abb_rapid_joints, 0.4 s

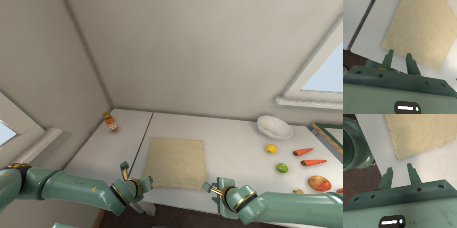R joints 55 50 -102 135 46 -90 33, 301 -154 85, 34 12 -93, 94 -2 34, 40. L joints 41 50 -94 135 33 -93 141, 299 150 79, 47 -12 -88, 27 -92 28, 35. Torso joints 371. Base. Head 8 42. Camera 137 12 659, 74 10 -67, 14 -99 0
T_ROB_R: MoveAbsJ [55.0,49.6,-101.6,134.8,46.3,-89.8,32.8], vmax, fine, tool0;
T_ROB_R: g_MoveTo 39.7;
T_ROB_L: MoveAbsJ [41.0,49.6,-93.5,135.0,32.6,-93.2,141.5], vmax, fine, tool0;
T_ROB_L: g_MoveTo 35.1;
Set_torso [370.9];
Set_base [0.0,0.0,0.0];
Set_head [7.9,42.0];

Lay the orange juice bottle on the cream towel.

T_ROB_R: MoveAbsJ [55.0,49.5,-101.6,134.7,46.3,-89.8,32.8], vmax, fine, tool0;
T_ROB_L: MoveAbsJ [43.6,50.3,-94.2,135.8,35.1,-94.7,135.6], vmax, fine, tool0;
T_ROB_L: g_MoveTo 39.1;
Set_base [0.2,0.0,0.0];
Set_head [8.0,41.9];
